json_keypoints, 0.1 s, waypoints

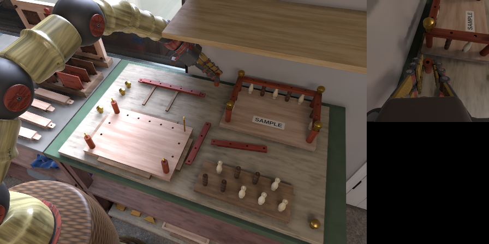R 738 -449 915, -1 -71 -71, -100 3 -1, 20. Camera -93 -439 1623, 62 11 -77, 11 -99 -5
{"arm": {"points": [739.6, -363.6, 999.5, 758.0, -449.1, 914.8, 717.8, -448.0, 914.5]}}

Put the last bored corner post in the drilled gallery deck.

{"arm": {"points": [713.4, -353.8, 1012.2, 727.9, -438.3, 926.9, 698.4, -438.1, 926.8]}}
